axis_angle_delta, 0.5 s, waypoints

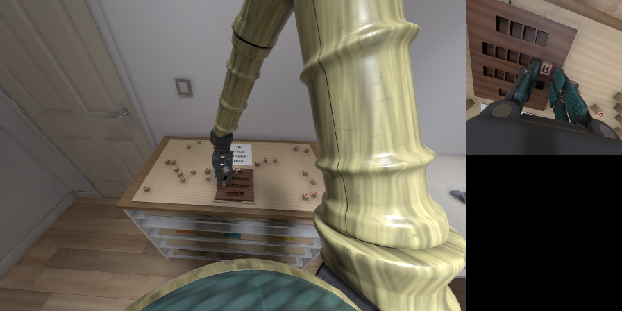R 588 -170 63, -1 0 -100, 43 90 0, 30. Head -22 41. Camera 129 -32 620, 70 -28 -66, -37 -93 0

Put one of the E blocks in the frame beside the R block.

position: 5.1 6.3 2.8; rotation: 0.02 -0.05 -1.00 2.8; gripper: 2.4
head: 0.2 0.0
